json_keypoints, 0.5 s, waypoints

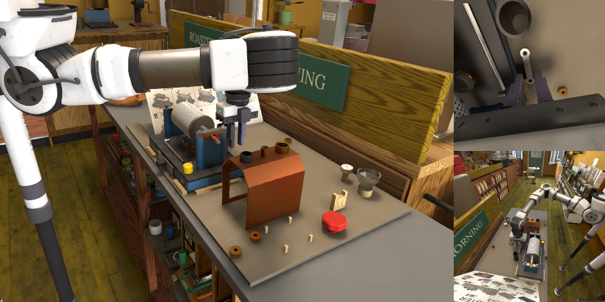R 637 245 72, 0 0 -100, 96 29 0, 21. Base. Camera 395 -601 494, 22 86 -46, 97 -24 2
{"arm": {"points": [636.5, 245.2, 191.9, 617.2, 239.4, 71.8, 656.3, 251.3, 71.9]}, "base": [0.0, 0.0, 0.000]}

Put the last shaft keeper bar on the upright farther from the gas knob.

{"arm": {"points": [634.0, 245.7, 149.1, 614.3, 241.1, 29.1, 654.1, 250.6, 29.2]}, "base": [-0.1, 0.0, 0.000]}
